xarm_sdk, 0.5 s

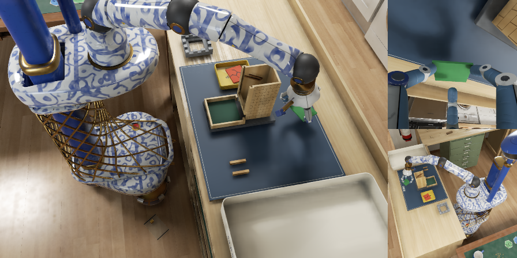R 640 -355 929, 34 17 -93, 3 98 19, 55, tips 0 -39 147, 33 24 147, -24 14 144. Base. Camera 172 -905 1769, 11 53 -84, 98 -20 1
arm.set_servo_cartesian([639.6, -354.5, 928.5, 168.5, 18.9, 174.5])
arm.set_gripper_position(330)
arm.move_thumb(0.0, -38.9, 146.6)
arm.move_index(32.6, 23.9, 146.6)
arm.move_middle(-23.7, 14.0, 144.5)
base.move(0.0, 0.0, 0.0)

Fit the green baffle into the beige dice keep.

arm.set_servo_cartesian([631.8, -352.8, 1053.7, 168.2, 18.5, 164.1])
arm.set_gripper_position(243)
arm.move_thumb(0.0, -30.2, 145.0)
arm.move_index(24.0, 13.4, 144.0)
arm.move_middle(-23.4, 13.9, 144.4)
base.move(0.1, 0.0, 0.0)
